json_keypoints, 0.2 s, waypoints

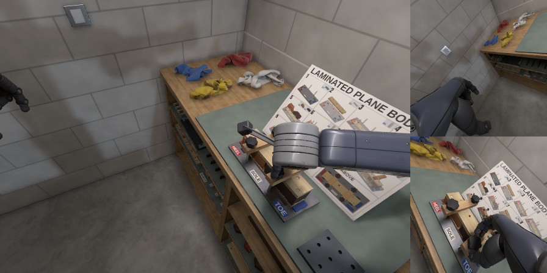R 418 -201 149, 0 0 -100, 80 -60 0, 37, tips 15 20 124, 24 72 125, 6 73 125, -10 40 66, -21 39 60. L 402 383 341, 0 0 -100, -100 0 0, 44, tips 15 -6 124, 15 -87 125, 6 -44 74, -10 -40 66, -21 -39 59. Base. Head 0 46. Camera 113 1 592, 69 0 -72, 0 -100 0
{"right": {"points": [418.4, -200.8, 268.6, 395.3, -183.3, 148.7, 441.0, -217.8, 148.5], "thumb": [15.5, 20.3, 124.4], "index": [24.0, 72.5, 125.2], "middle": [5.9, 72.6, 125.5], "ring": [-9.7, 40.3, 65.9], "little": [-21.1, 39.2, 59.6]}, "left": {"points": [402.0, 382.9, 461.4, 370.3, 382.7, 341.3, 434.7, 382.6, 341.6], "thumb": [15.2, -6.2, 124.1], "index": [15.0, -87.4, 125.3], "middle": [6.1, -43.9, 73.9], "ring": [-9.9, -40.3, 65.6], "little": [-21.2, -38.9, 59.2]}, "base": [0.0, 0.0, 0.000], "head": [-0.001, 0.802]}

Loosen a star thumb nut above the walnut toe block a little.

{"right": {"points": [418.2, -201.2, 263.2, 398.7, -186.2, 143.2, 437.9, -215.7, 143.2], "thumb": [15.4, 23.4, 124.3], "index": [24.0, 67.5, 125.2], "middle": [5.9, 67.6, 125.5], "ring": [-9.8, 40.3, 65.7], "little": [-20.8, 39.2, 59.8]}, "left": {"points": [401.8, 382.6, 461.5, 370.1, 382.6, 341.4, 434.5, 382.5, 341.7], "index": [14.9, -87.4, 125.8], "middle": [6.1, -43.9, 74.0], "ring": [-10.0, -40.4, 65.4], "little": [-20.9, -38.9, 59.2]}}
